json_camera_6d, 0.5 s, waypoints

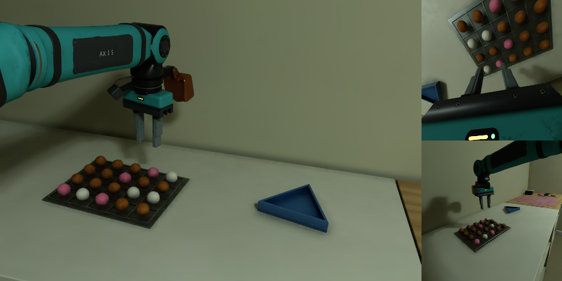R -147 -4 991, -4 91 42, -85 -26 47, 40. Camera 558, 5 -91 -42
{"arm": {"position": [-0.147, -0.004, 0.991], "rotation": [-0.530, 0.332, -0.780, -0.847, -0.256, 0.467], "gripper": 0.040}}

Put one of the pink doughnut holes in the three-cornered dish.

{"arm": {"position": [-0.147, 0.048, 1.065], "rotation": [-0.516, 0.341, -0.786, -0.856, -0.249, 0.454], "gripper": 0.040}}
